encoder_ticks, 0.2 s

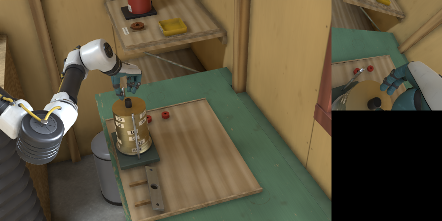R joints -10 66 128 44 -65 36, 414 -368 1052, 0 0 -100, 100 4 0, 30, tips 15 23 125, 24 68 126, 6 69 126, -10 42 57, -22 42 51. Torso joints 452. Base. Camera -370 -1209 1820, 60 53 -60, 62 -79 -7
1930,2803,3509,2545,1306,2458,30,15,23,125,24,68,126,6,69,126,-10,42,57,-22,42,51,452,0,0,2048

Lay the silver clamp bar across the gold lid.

1982,2833,3528,2578,1225,2544,47,15,16,124,24,78,125,6,78,125,-10,41,61,-21,40,56,452,0,0,2048
